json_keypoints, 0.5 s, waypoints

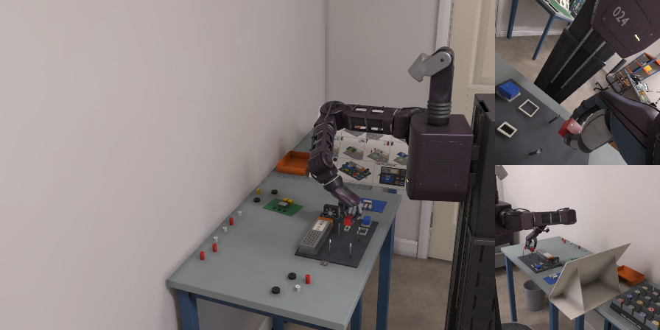R 292 -6 103, 1 1 -100, -95 30 0, 18, tips 13 22 105, 20 53 105, 6 52 106, -8 35 48, -18 34 43. Base. Camera 268 1549 992, 20 -89 -41, -98 -20 -5
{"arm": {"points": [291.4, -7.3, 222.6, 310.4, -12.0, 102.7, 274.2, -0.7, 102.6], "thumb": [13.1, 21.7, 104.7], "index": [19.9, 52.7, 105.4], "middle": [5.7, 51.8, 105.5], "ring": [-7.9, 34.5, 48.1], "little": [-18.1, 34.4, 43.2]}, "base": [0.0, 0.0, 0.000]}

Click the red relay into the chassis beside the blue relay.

{"arm": {"points": [247.4, -79.2, 178.4, 258.3, -81.5, 58.3, 235.9, -75.9, 58.4], "thumb": [12.9, 30.9, 102.4], "index": [19.7, 48.9, 104.4], "middle": [5.3, 46.0, 103.3], "ring": [-8.9, 35.5, 47.1], "little": [-18.1, 35.4, 43.2]}, "base": [0.2, 0.2, 0.000]}
